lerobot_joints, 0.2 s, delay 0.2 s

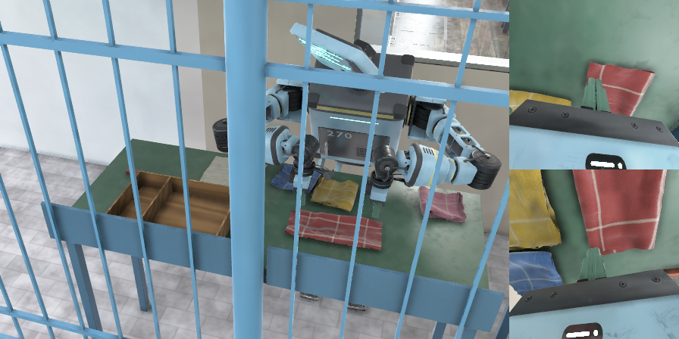R joints 115 32 -77 110 88 -101 -15, 469 -118 53, 0 0 -100, 100 3 0, 0. L joints 117 34 -80 112 89 -98 166, 464 125 52, 0 0 -100, 100 -3 0, 0. Torso joints 341. Base. Camera 1865 113 1170, -79 -22 -58, -27 96 0
{"right_j1.pos": 115.0, "right_j2.pos": 32.3, "right_j3.pos": -76.9, "right_j4.pos": 109.9, "right_j5.pos": 88.0, "right_j6.pos": -101.0, "right_j7.pos": -14.7, "right_grip.pos": 0, "left_j1.pos": 117.0, "left_j2.pos": 34.3, "left_j3.pos": -79.6, "left_j4.pos": 111.8, "left_j5.pos": 89.1, "left_j6.pos": -98.4, "left_j7.pos": 165.5, "left_grip.pos": 0, "t1.pos": 340.6, "forward.pos": 0.0, "left.pos": 0.0, "turn_left.pos": 0.0}

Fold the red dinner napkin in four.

{"right_j1.pos": 115.7, "right_j2.pos": 31.4, "right_j3.pos": -76.6, "right_j4.pos": 106.0, "right_j5.pos": 88.0, "right_j6.pos": -101.4, "right_j7.pos": -28.4, "right_grip.pos": 14, "left_j1.pos": 117.0, "left_j2.pos": 33.7, "left_j3.pos": -79.2, "left_j4.pos": 111.4, "left_j5.pos": 89.3, "left_j6.pos": -98.8, "left_j7.pos": 154.6, "left_grip.pos": 14, "t1.pos": 340.6, "forward.pos": 0.0, "left.pos": 0.0, "turn_left.pos": 0.0}
